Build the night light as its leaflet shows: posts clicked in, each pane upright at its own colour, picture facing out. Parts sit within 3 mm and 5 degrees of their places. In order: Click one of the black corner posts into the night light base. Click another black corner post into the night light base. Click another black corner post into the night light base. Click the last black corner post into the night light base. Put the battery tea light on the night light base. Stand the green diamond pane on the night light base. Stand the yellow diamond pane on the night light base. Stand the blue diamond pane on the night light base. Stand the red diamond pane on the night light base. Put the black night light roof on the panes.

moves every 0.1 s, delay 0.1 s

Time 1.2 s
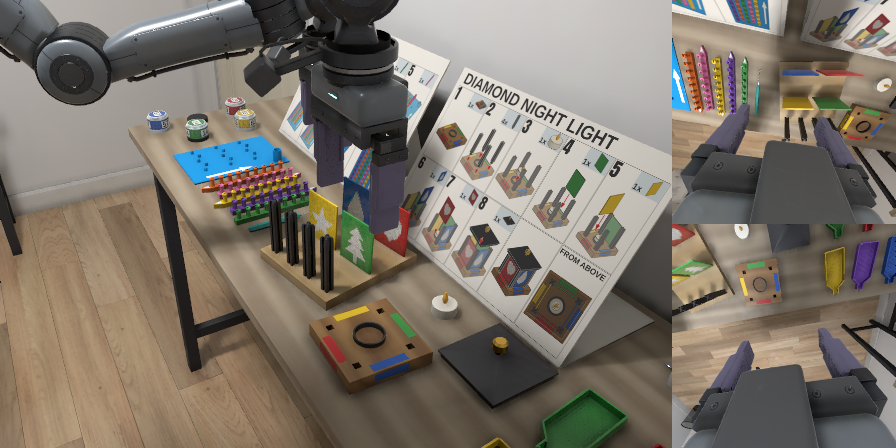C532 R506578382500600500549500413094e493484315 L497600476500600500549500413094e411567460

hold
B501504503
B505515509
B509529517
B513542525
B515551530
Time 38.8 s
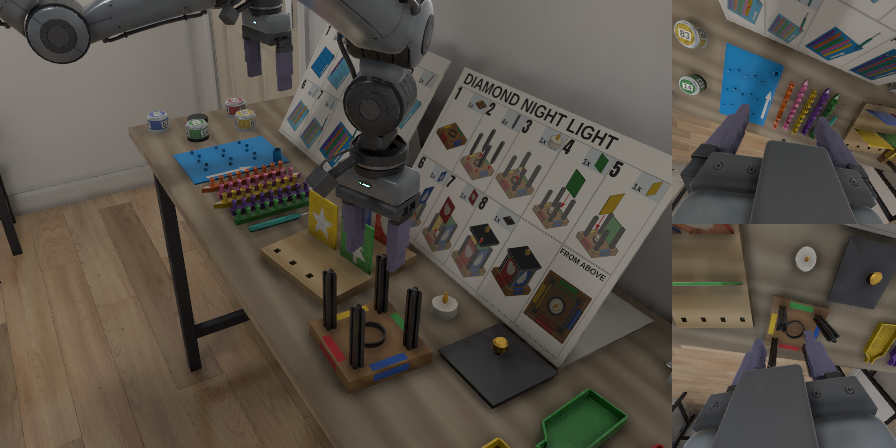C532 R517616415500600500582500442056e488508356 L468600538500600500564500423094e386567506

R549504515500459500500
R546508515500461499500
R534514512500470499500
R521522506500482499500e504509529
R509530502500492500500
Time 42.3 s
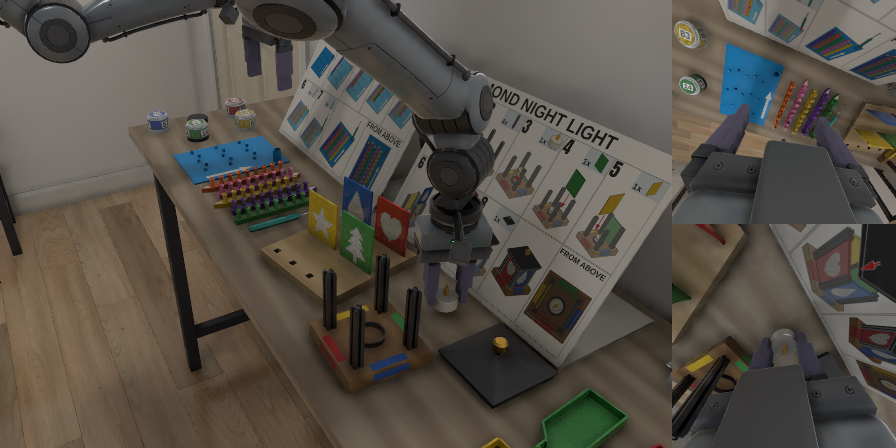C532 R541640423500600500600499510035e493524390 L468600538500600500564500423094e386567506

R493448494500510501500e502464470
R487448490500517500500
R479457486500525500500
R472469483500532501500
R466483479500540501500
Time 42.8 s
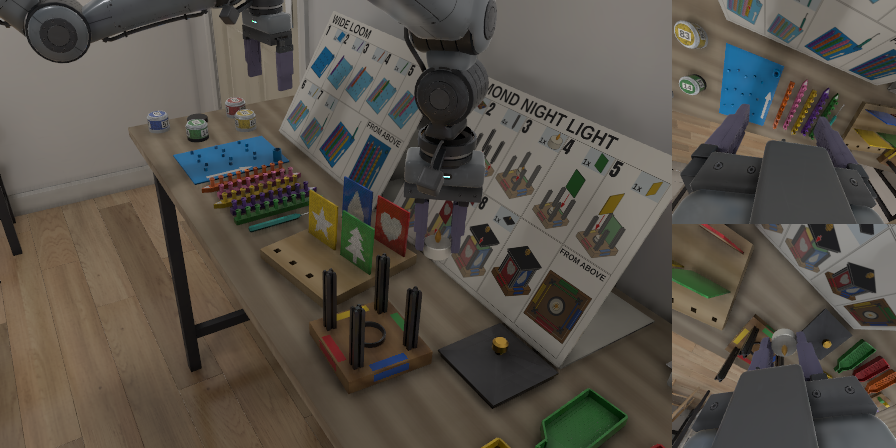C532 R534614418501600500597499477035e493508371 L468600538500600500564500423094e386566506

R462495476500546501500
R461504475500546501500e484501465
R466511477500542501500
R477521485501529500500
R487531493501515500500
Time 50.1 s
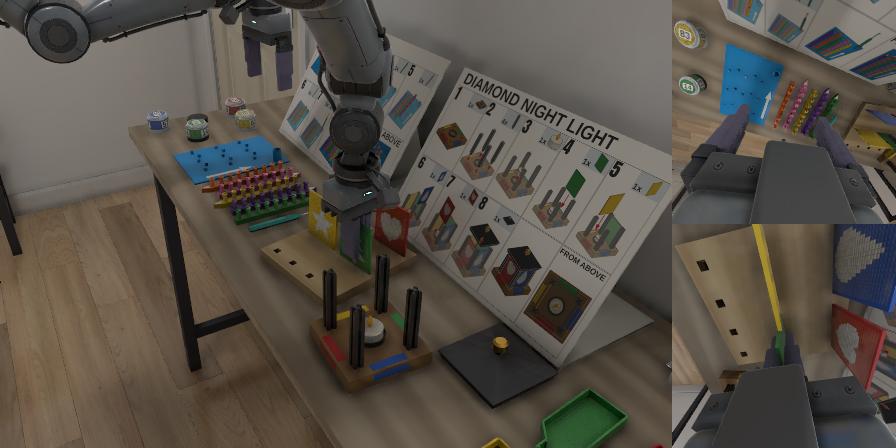C532 R509639447500600500577500564007e494519394 L468600538500600500564500423094e386567506

hold
hold
R500499500e500496500
R500493500e501493499
R500485500e502489497
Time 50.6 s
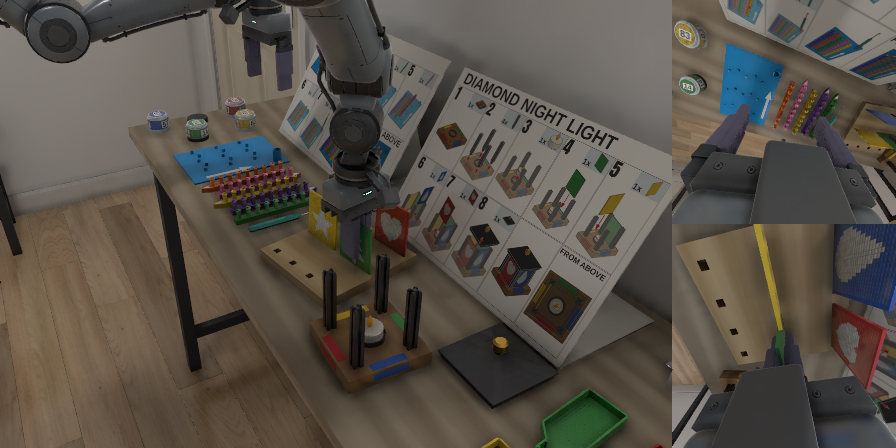C532 R509638447500600500577500564006e494518394 L468600538500600500564500423094e386566506

R501473499500498500500
R501461497500495500500
R503455493500486500500e501476478
R504455489500477500500e500480475
R504463486499471500500
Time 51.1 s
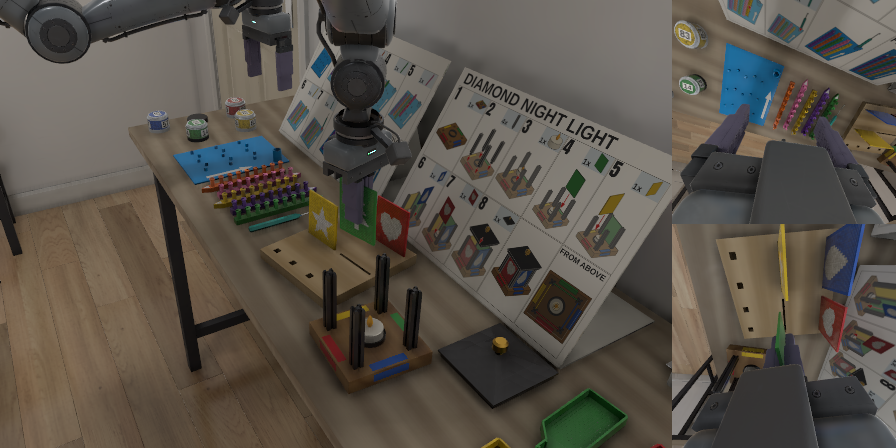C532 R510619445501600500566499575006e495508387 L468600538500600500564500423094e386567506

R505473484499466500500
R505481482500461501500
R506485480500458501500
R507490479500456500500e495495480
R507493480500455500500e495498482 Le500500500
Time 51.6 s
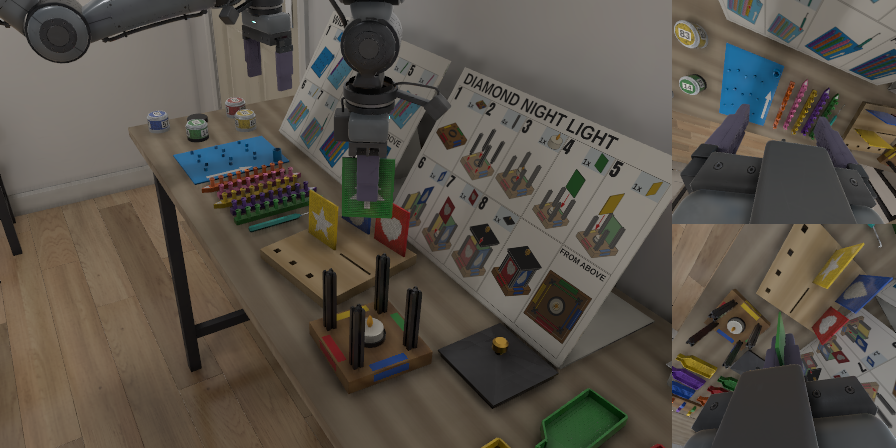C532 R513606435500600500500500600006e494500375 L468600538500600500564500423094e386566506

R506496480500455500500e495503480
R507498480500456499500
R506501478499456500500
R506500479500455500500e494503483
R507500480500455500500 Le500498500
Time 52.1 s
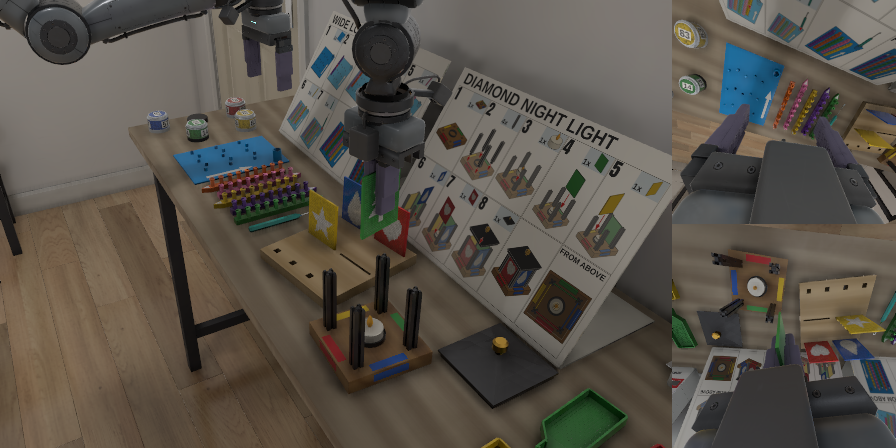C532 R516605423500600500424500565006e491500365 L468600538500600500564500423094e386567507

R506501479500455500500e495499487
R507501480500455500500e494506485
R506503479500456500500e493509484
R505503481500460500500e495502487
R506503485500466500500
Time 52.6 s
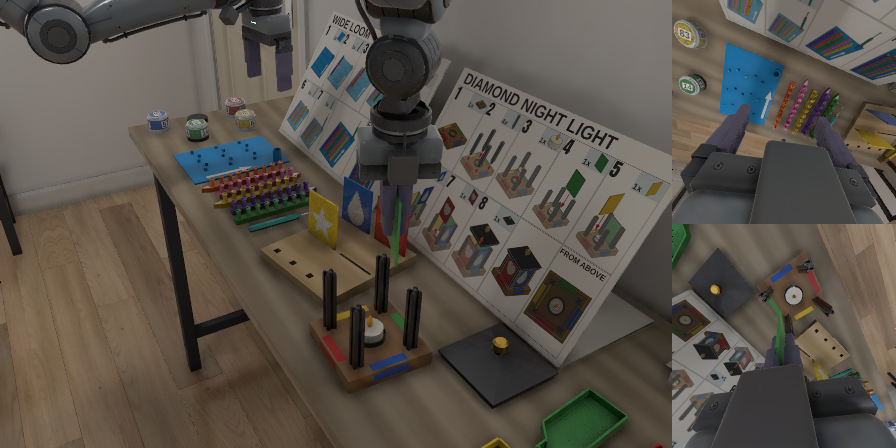C532 R520606412500600500401500486006e488502356 L468601538500600500564500423094e386567506

R504506490500477500500
R501509494500488500500
R500507498500495499500
hold
R500501501
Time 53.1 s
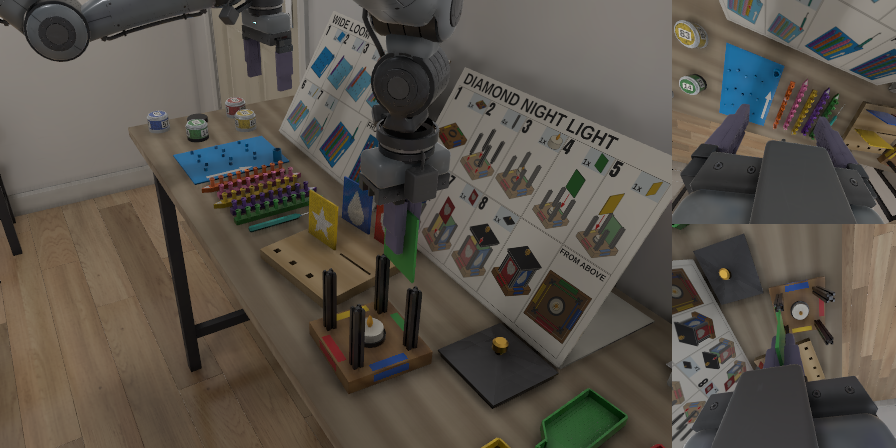C532 R521609408500600500410500457006e487502354 L468600538500600500564500423094e386566506

hold
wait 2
R500501500
R500503500
R500504500
R500505500
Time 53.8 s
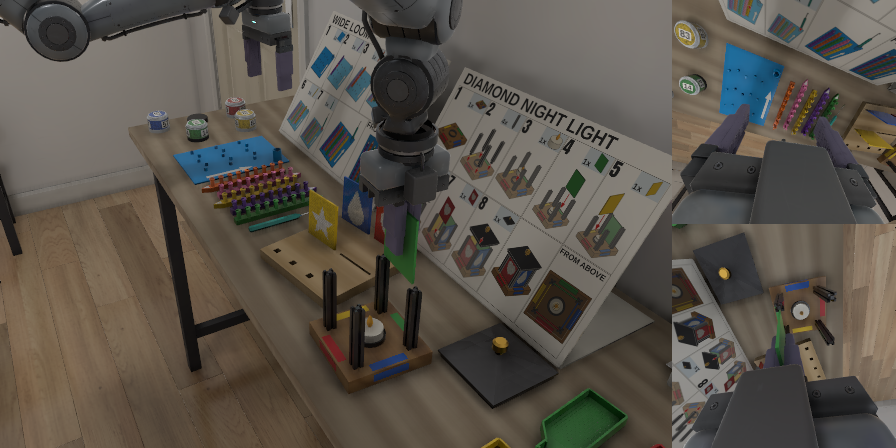C532 R521610408500600500410500457006e487502355 L468600538500600500564500423094e386566506

R500505500
R500505500
R501505500
R500505500e500508499
R500504500
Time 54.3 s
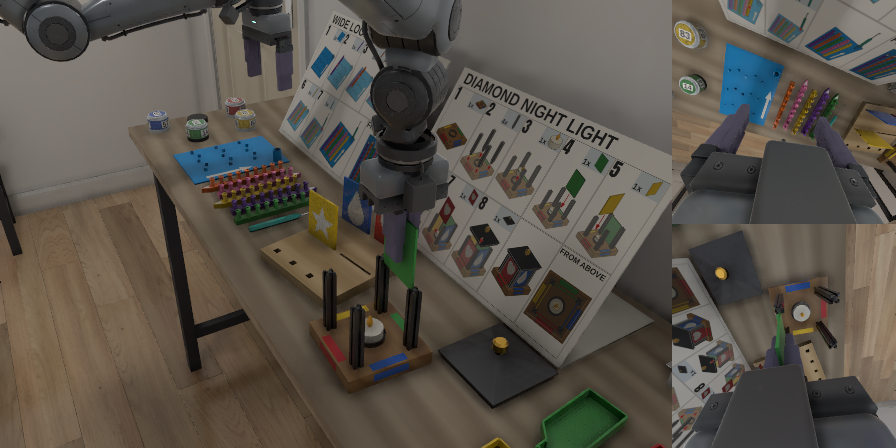C532 R522613408500600500410500457006e488503356 L468600538500600500564500423094e386566506

hold
hold
hold
hold
R500503500
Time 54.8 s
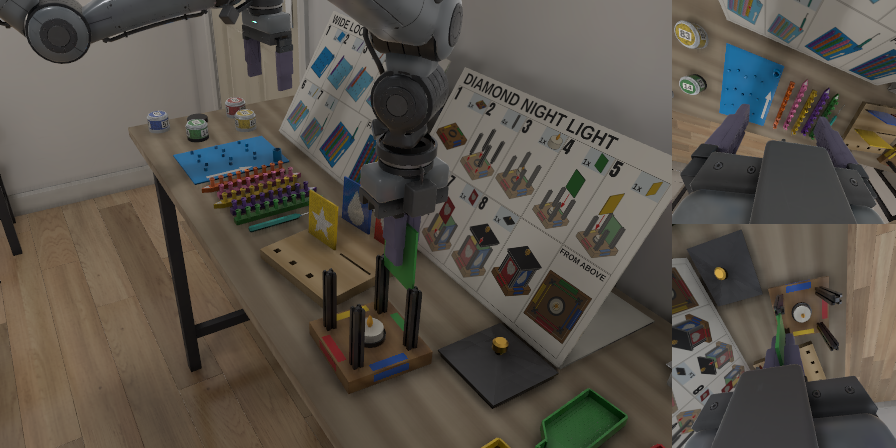C532 R522614408500600500410500457006e488505355 L468600538500600500564500423094e386567506

R500507500
R499514500
R499521500
R500527500
R500530500
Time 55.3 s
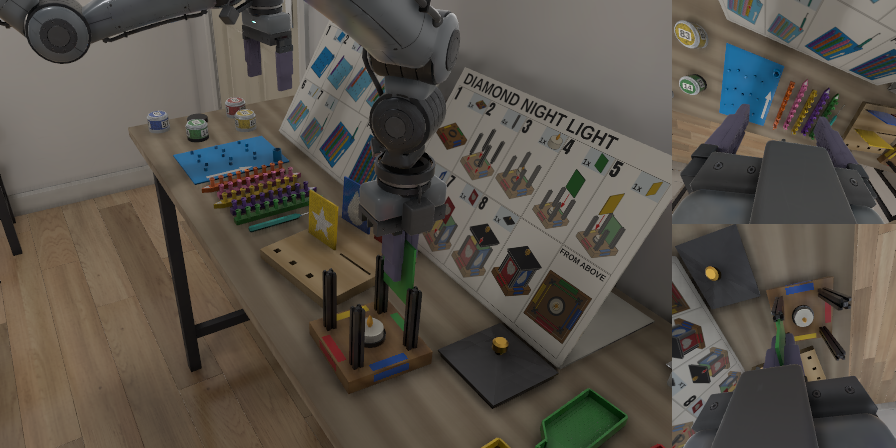C532 R521621408500600500410500457006e489507357 L468600538500600500564500423094e386567506

R500528500500500500500
R500523500
R500515500
R500509500
R500504500
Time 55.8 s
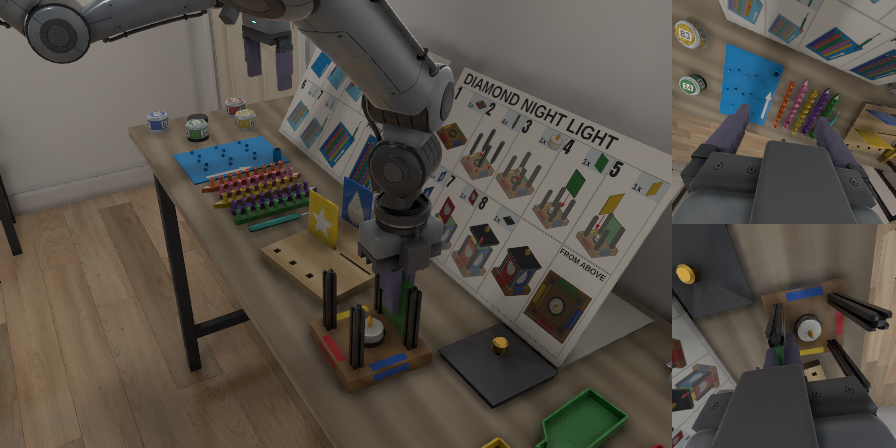C532 R521634408500600500410500457006e490513363 L468600538500600500564500423094e386567507

hold
R500500500
hold
R500500500500500500521
hold
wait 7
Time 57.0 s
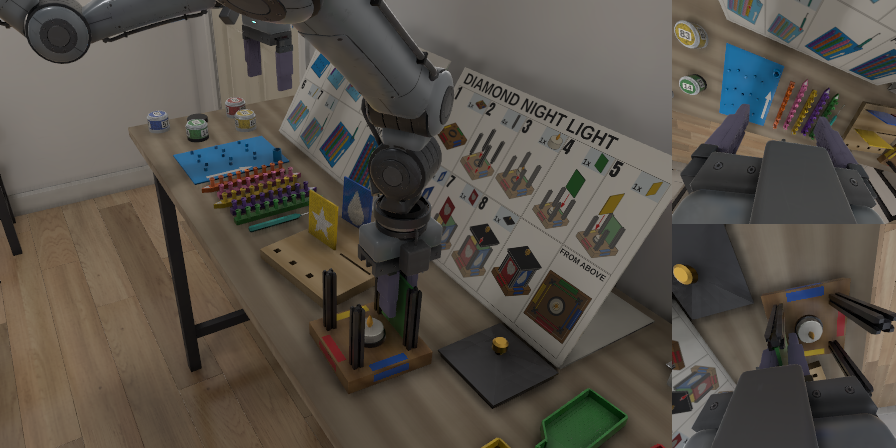C532 R522634408500600500410500457022e490514363 L468600538500600500564500423094e386567506

hold
R500499500
R500493500
R500486500
R501475500
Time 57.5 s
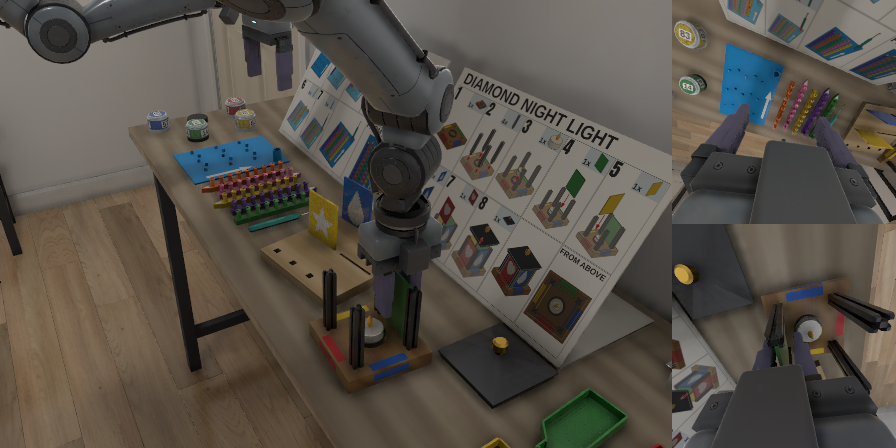C532 R521633408500600500410500457027e490513363 L468600538500600500564500423094e386567506

R500466501
R498469504499499501500
R495478510499498501500
R489488524500497500500e506493512
R483495536500496500500
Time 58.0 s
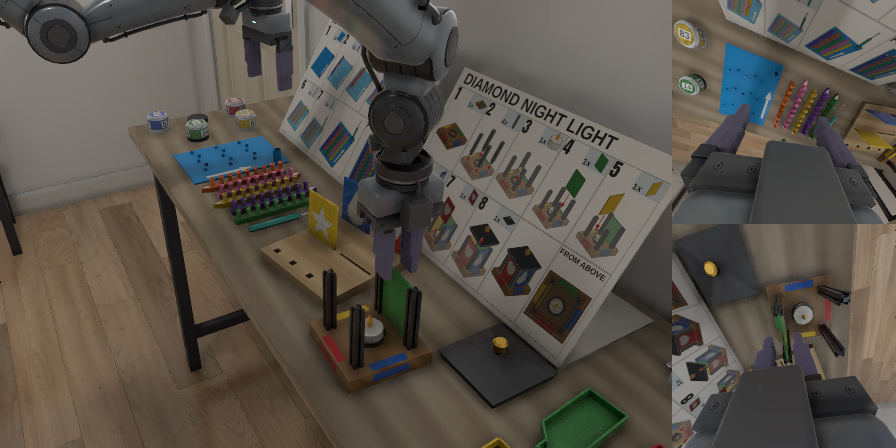C532 R520618410500600500410499456027e489508358 L468600538500600500564500423094e386567506

R480498545500494500500
R478499549500494500500
R477500550500494500500
R477500550500494500500
R477500549500494500500
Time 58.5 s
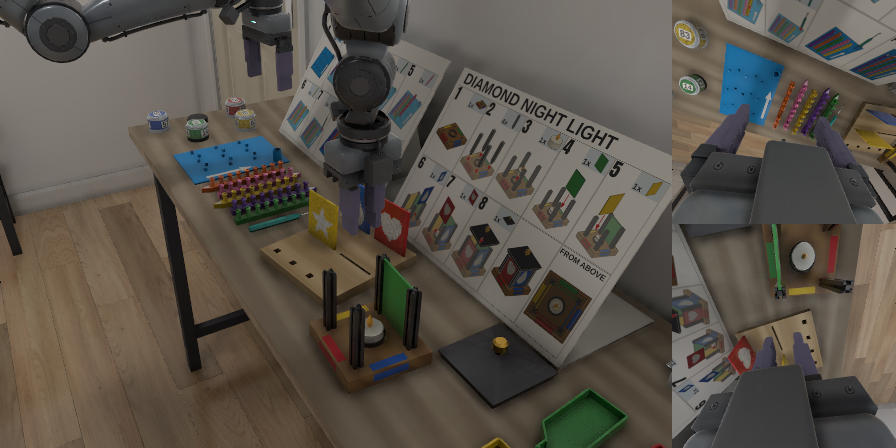C532 R509617434500600500416500447027e494507375 L468600538500600500564500423094e386566506

R477501549500494500500e504501544
R479504545500494501500
R482506539500495501500
R488508526500497500500
R494510513
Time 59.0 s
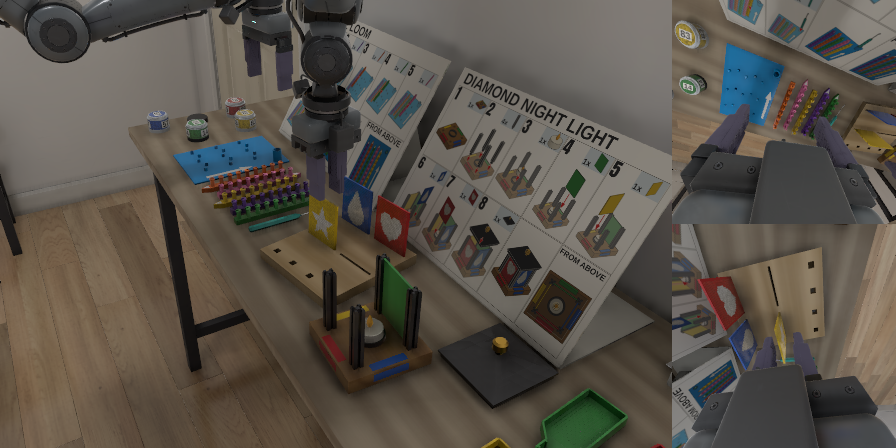C532 R497618460499600499422499438027e495510398 L468600538500600500564500423094e386566506

R498506504501499500500
hold
hold
hold
R500504501
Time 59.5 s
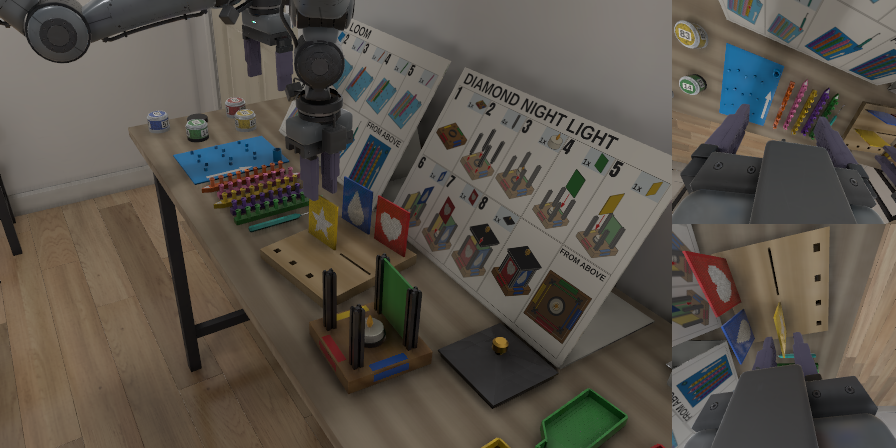C532 R495621463499600500423499436027e495512401 L468600538500600500564500423094e386566506

R501510501
R500519500
R500526500
R500529500
R500527500500500499500
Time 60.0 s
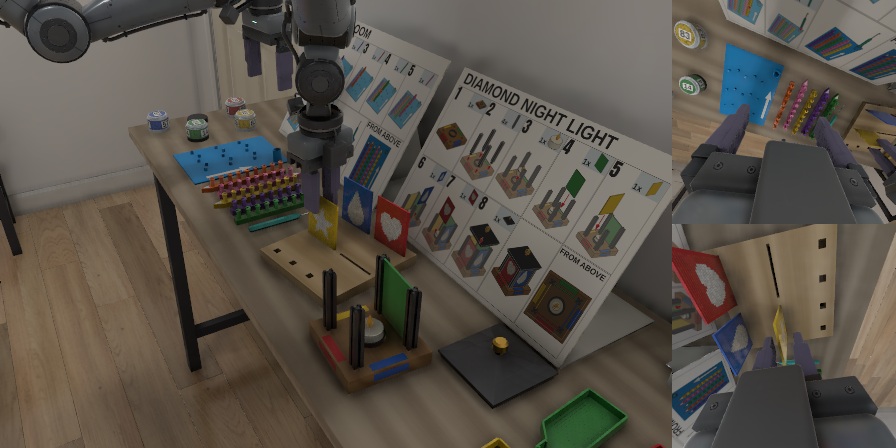C532 R495629463499600500423499436027e494516404 L468600538500600500564500423094e386566506

R500520500
R500513500
hold
R500501500
hold
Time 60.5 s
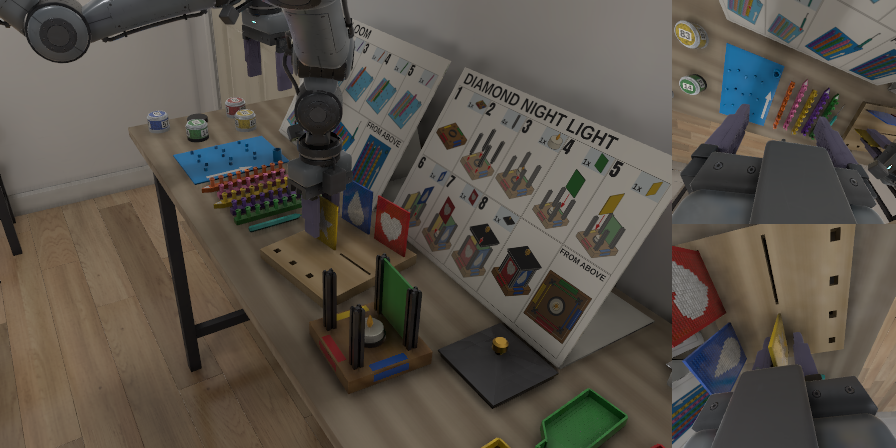C532 R495639463500600500423500436027e492522407 L468600538500600500564500423094e386566506

hold
R500500500500500500473
hold
hold
hold
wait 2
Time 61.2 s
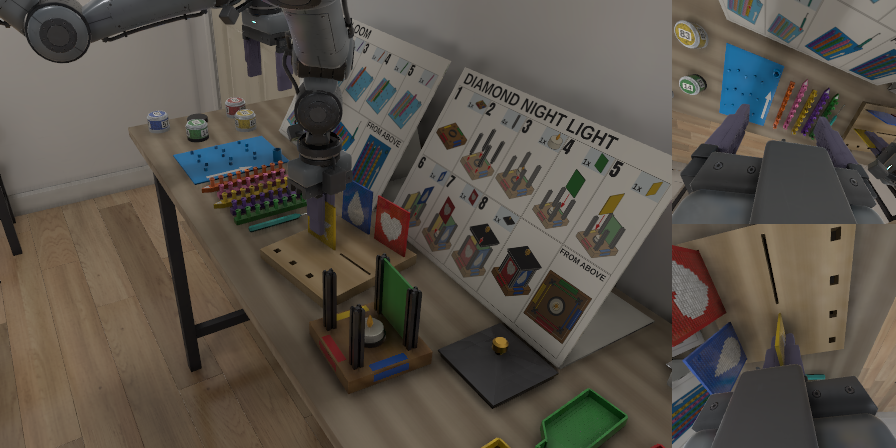C532 R495638463500600500423500436006e492522407 L468600538500600500564500423094e386566506

R500496500
R500490500
R501479499500501500500
R501465498500502500500
R502455494500506500500
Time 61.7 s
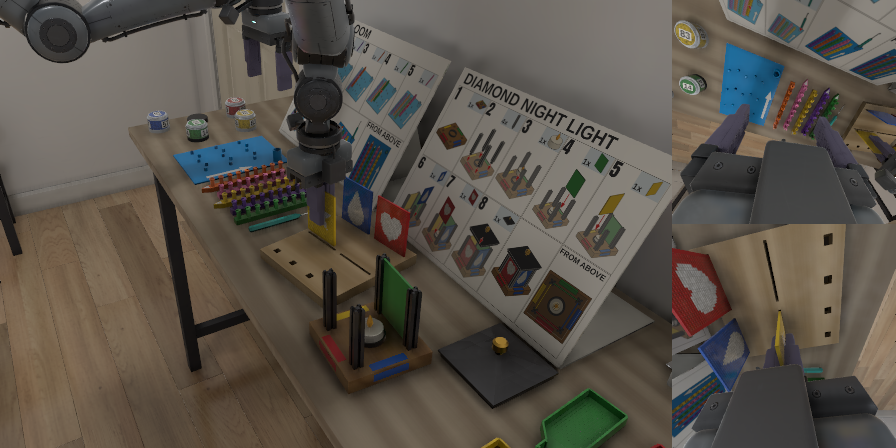C532 R495631463500600500422500437006e493519405 L468600538500600500564500423094e386566506

R503452487500513501500
R505456478500522501500e504476470
R507464470499530500500
R508474464499536501500
R510483460500541501500
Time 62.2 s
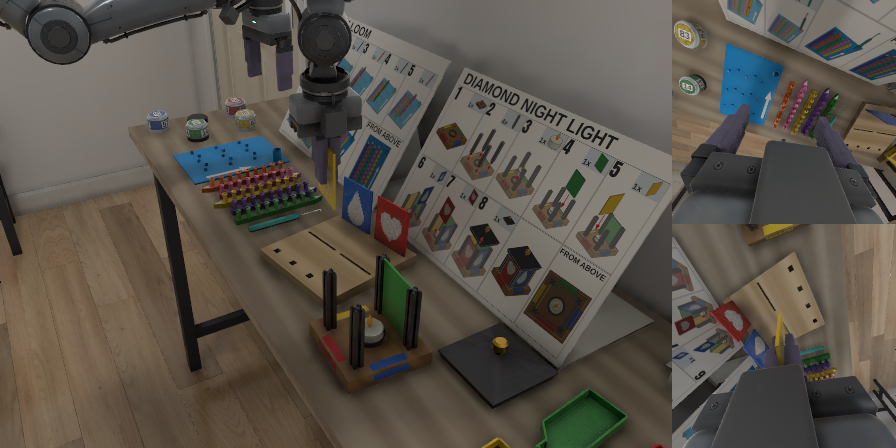C532 R498608452500600500404500472006e496506389 L468600538500600500564500423094e386567506

R511491457500544500500
R510497456500545500500
R510501456500545500500
R511501456500545500500e487501463
R510502459499543500500e486500467
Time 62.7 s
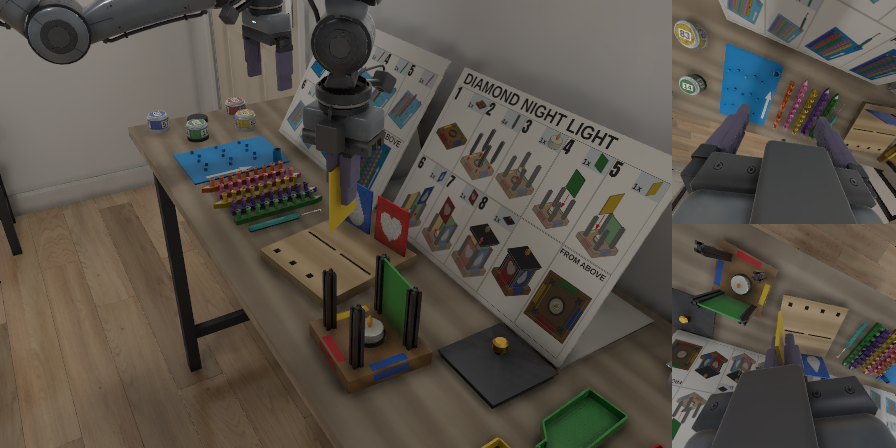C532 R504605428500600500416500554006e491507364 L468600538500600500564500423094e386567507

R509504463500538500500e487501472
R507507473500528500500
R504508485500516500500
R502508494500507500500
R500506498
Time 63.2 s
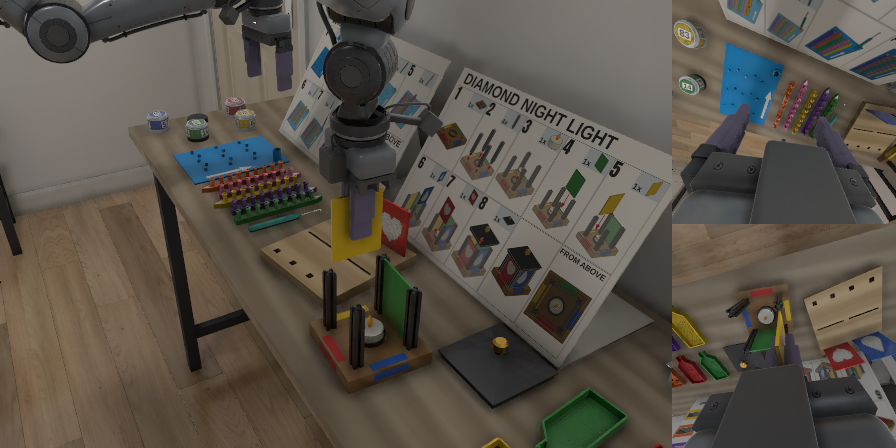C532 R508608413500600500456499590006e485507351 L468600538500600500564500423094e386566506

hold
hold
hold
R500501500
R501503500
R501504500
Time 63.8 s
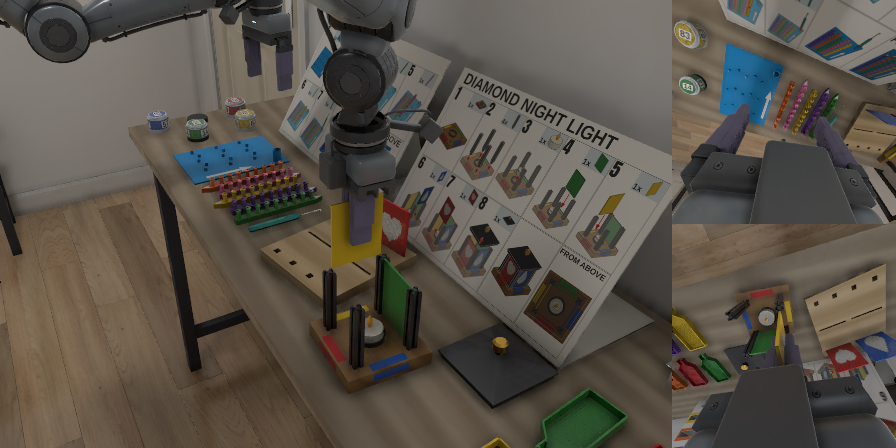C532 R508609413500600500456500590006e485508351 L468600538500600500564500423094e386566506

R500505500
R500505500
R500505500
R500505501
R500505501
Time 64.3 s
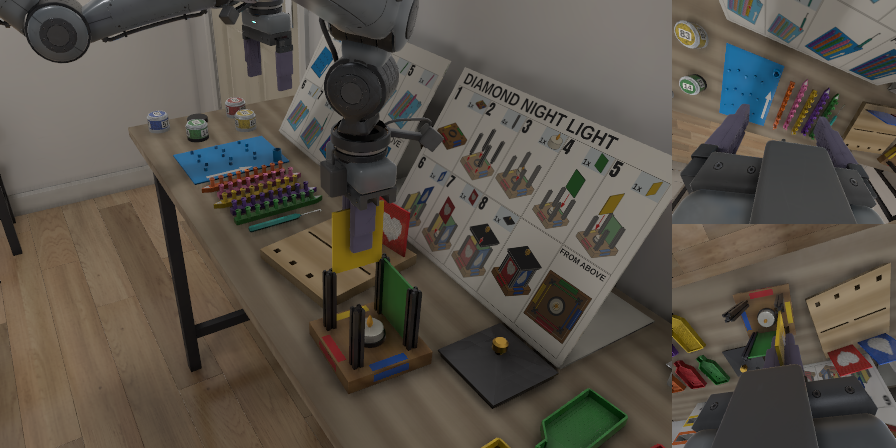C532 R508612413500600500456500590006e486509352 L468600538500600500564500423094e386566506

R500504500
hold
hold
hold
R500503500
R499507500
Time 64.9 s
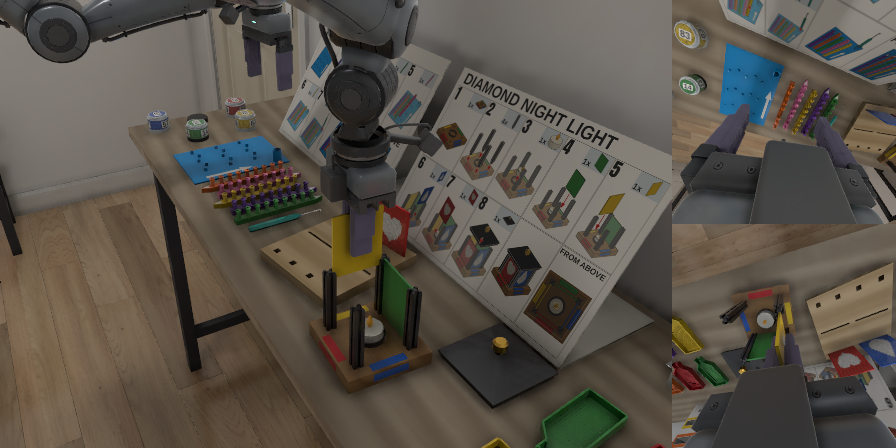C532 R508614413500600500456500590006e486509352 L468600538500600500564500423094e386566506

R499514500499501499500
R500520500
R500527500500500500500
R500530500
R500528500
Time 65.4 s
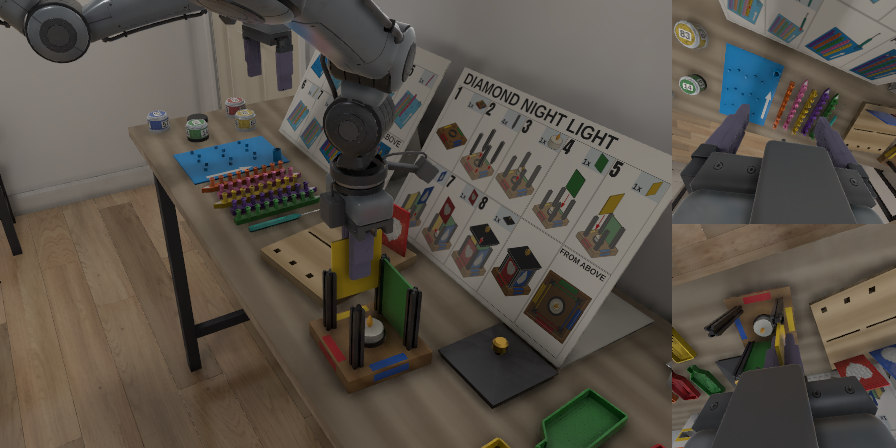C532 R508625413500600499457501590006e487513356 L468600538500600500564500423094e386566506

R500523500e503505508
R500516500
R500509500
hold
hold
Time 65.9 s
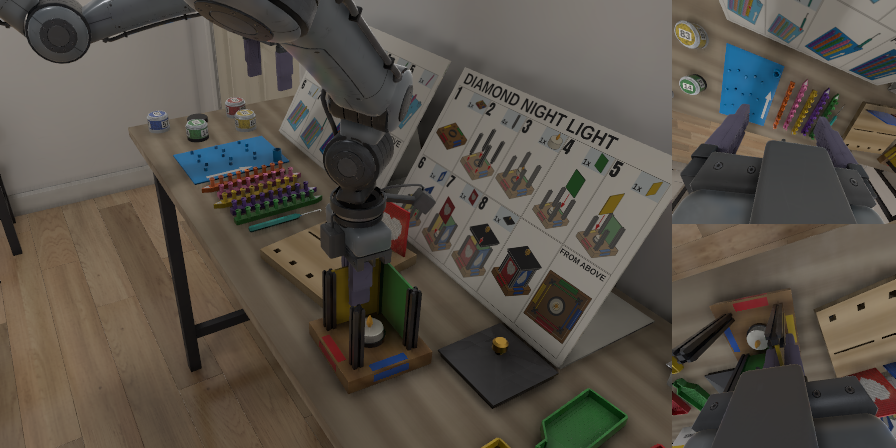C532 R508634413500600500457500590006e489516360 L468600538500600500564500423094e386567507

R500500500
hold
R500500500500500500521
hold
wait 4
R500499500
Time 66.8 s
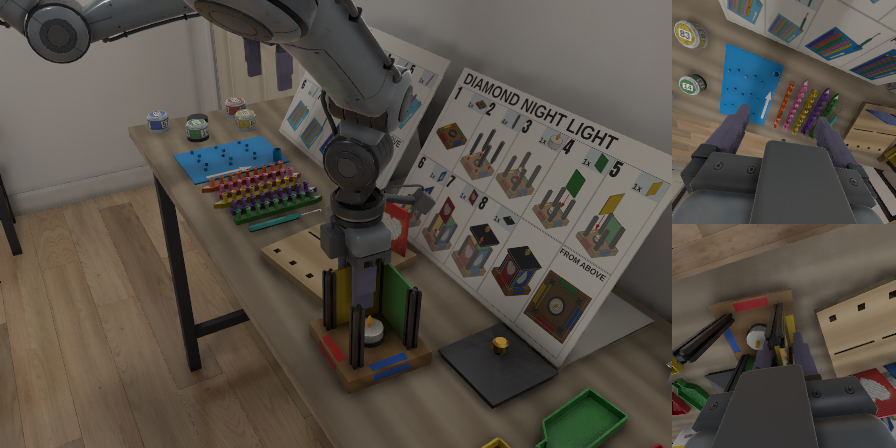C532 R508634413500600500457500590027e489517360 L468600538500600500564500423094e386567506

R500493500
R500485500
R500473500
R501463501
R501464506500504500500
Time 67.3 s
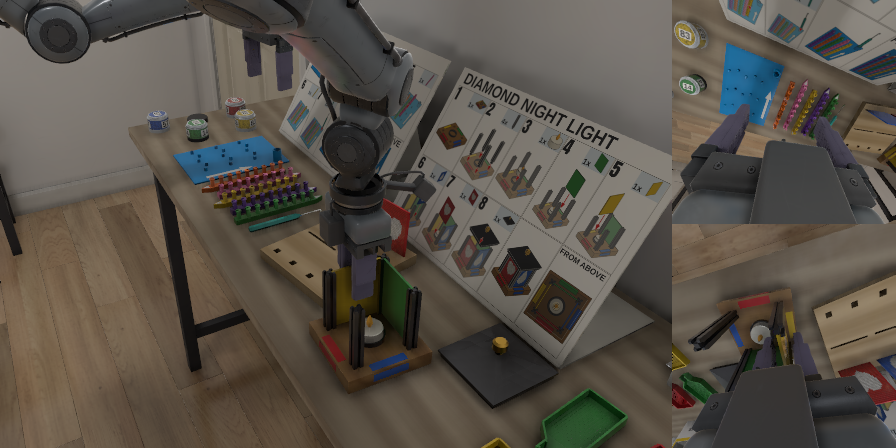C532 R508627413500600500457500590027e488514357 L468600538500600500564500423094e386567506

R500471514500509500500
R501481531500519500500
R502489546500528501500
R502495554500532501500
R502499556500534500500e514503550
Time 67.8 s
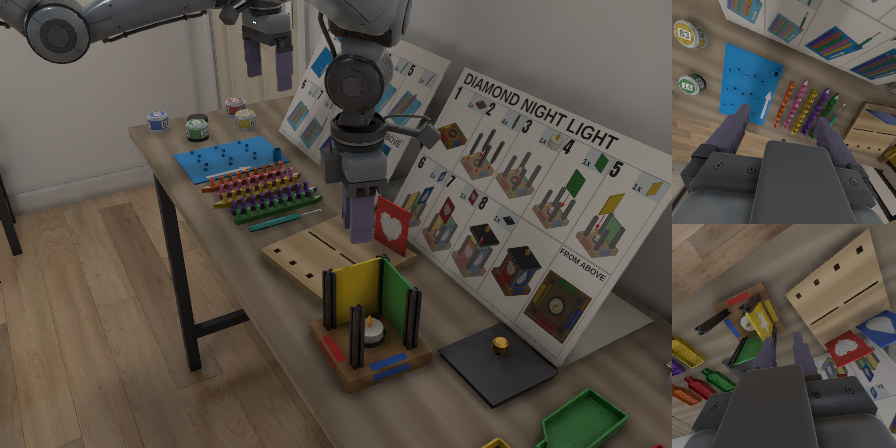C532 R509613426500600500484500599027e491511363 L468600537500600500564500423094e386567506

R501501556500535500500e511505553
R502500557500535500500
R502501556500534500500
R502503554500533500500
R501509549500530500500
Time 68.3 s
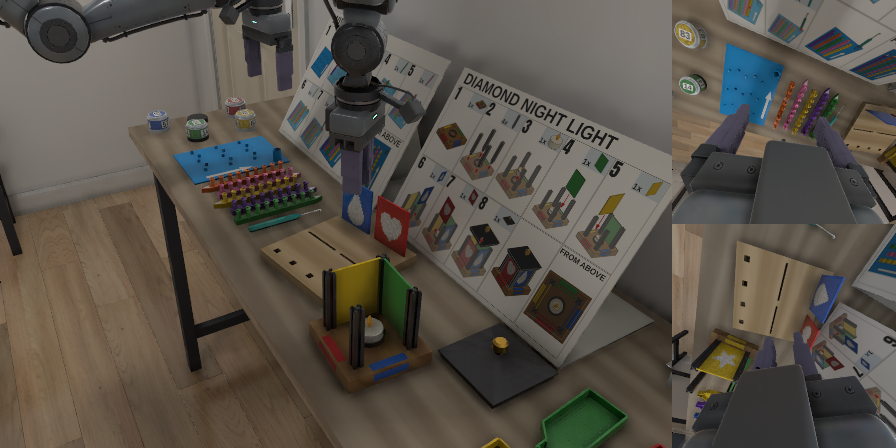C532 R509613457500600500548500588027e495515392 L468600538500600500564500423094e386567506

R501515541500525500500
R501517524500516500500
R500515509500507499500
R501509501
R500503500
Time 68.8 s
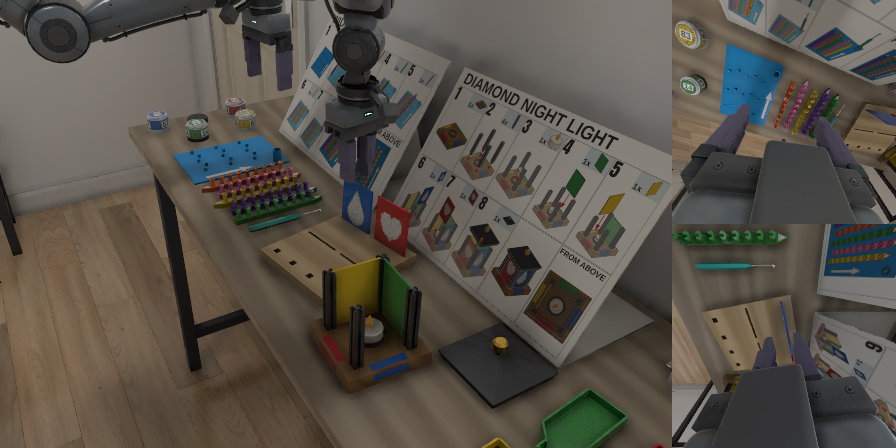C532 R509620475500600499578501563027e491522411 L468600538500600500564500423094e386567507

hold
hold
R501504500
R501509500
R500518500
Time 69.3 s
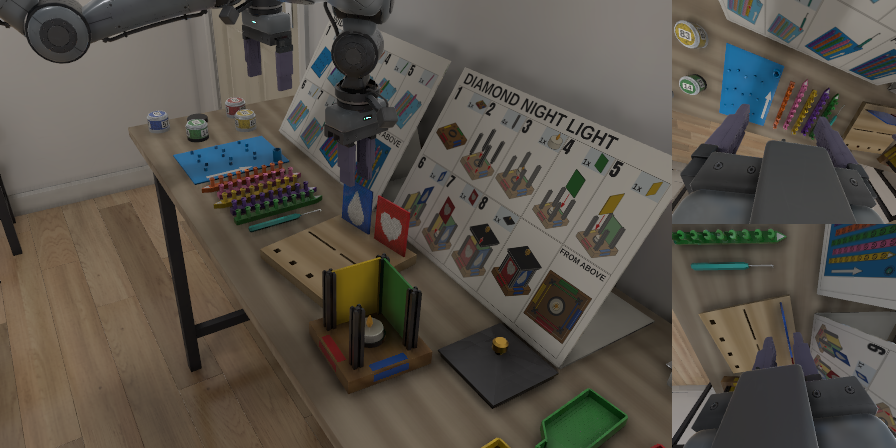C532 R510622475500600499578500563027e491523412 L468600538500600500564500423094e386567506

R500526500
R500529500
R500527500
R500520500501500500500
R500513500
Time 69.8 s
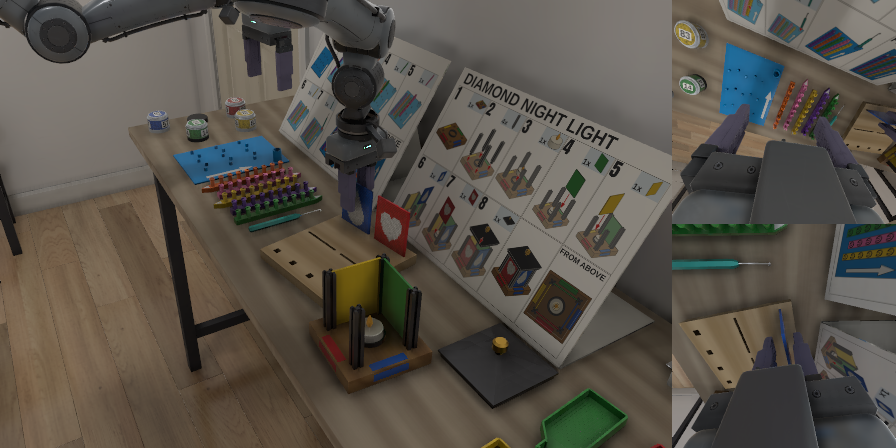C532 R510635475500600499577500563027e488530416 L468600538500600500564500423094e386567506

hold
R500501500
R500500500
hold
R500500500500500500473
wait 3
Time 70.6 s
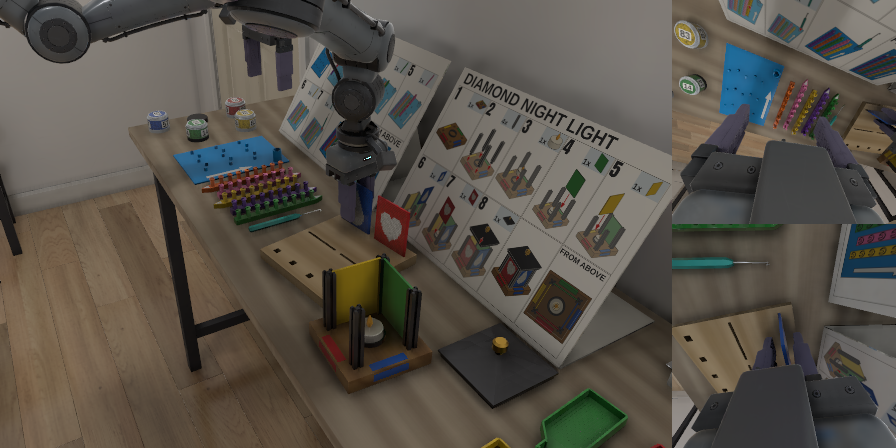C532 R510638475500600500577500563027e487532416 L468600538500600500564500423094e386567506

hold
hold
R500499500
R500493500
R500485500
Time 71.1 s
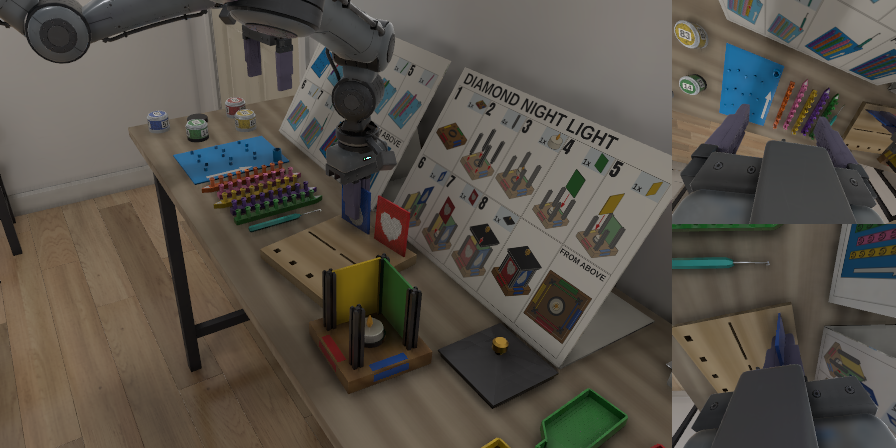C532 R510638475500600500577500563006e487532416 L468600538500600500564500423094e386567506

R500471500e508483492
R500459500e510476489
R501454499e509475488
R501455496499498501500e507476487
R501462485499493501500e508478481
